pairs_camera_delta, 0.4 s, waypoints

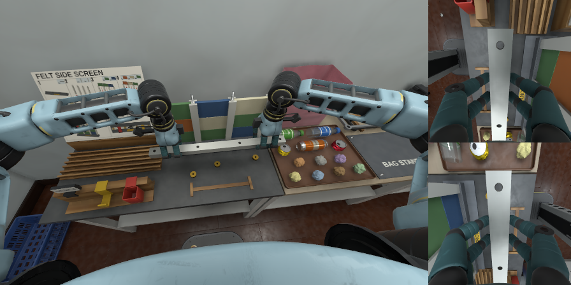R 173 -3 553, 0 58 82, 11 81 -57, 24, tips 18 -20 130, 19 20 130, -19 20 130, -19 -20 130. L -140 26 532, 0 58 82, -12 -81 57, 24, tips 19 20 130, 19 -20 130, -19 -20 130, -19 20 131. Base. Head -6 55. Camera 659, 0 -58 -82

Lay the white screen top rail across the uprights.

R: position x=-17 y=-163 z=-46 rotation rx=-0.1 ry=-0.3 rz=-0.4 grip=-14 thumb thumb_x=+0 thumb_y=+18 thumb_z=-7 index index_x=+0 index_y=-28 index_z=-14 middle middle_x=+0 middle_y=-30 middle_z=-14 ring ring_x=+0 ring_y=+30 ring_z=-14 | L: position x=-17 y=-163 z=-46 grip=-15 thumb thumb_x=+0 thumb_y=-18 thumb_z=-7 index index_x=+0 index_y=+29 index_z=-14 middle middle_x=+0 middle_y=+29 middle_z=-15 ring ring_x=+0 ring_y=-30 ring_z=-15 | base forward=+0 left=+0 turn_left=+0.0
